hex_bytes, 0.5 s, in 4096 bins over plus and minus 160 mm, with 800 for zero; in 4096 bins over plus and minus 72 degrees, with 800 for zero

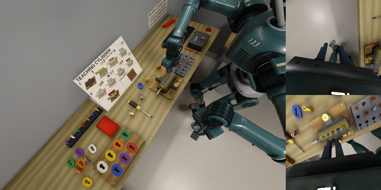R 122 655 515, 0 100 0, 76 0 65, 12. L 215 607 136, 0 100 0, -44 0 90, 36. Base. Camera 823, -6 88 47, 100 7 0

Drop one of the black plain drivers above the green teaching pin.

7816028BF800800800FF1800800800800800800ABA800800800
